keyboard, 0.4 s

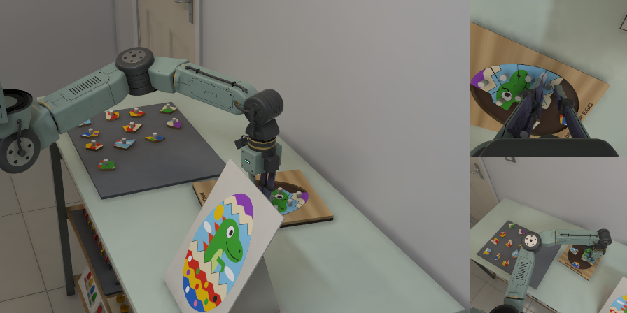R 76 894 1450, 0 100 0, -77 0 -63, 21. Base. Camera 1766, 1 47 88, 100 -2 0

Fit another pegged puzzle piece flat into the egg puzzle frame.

> a32 r27 w43 z7
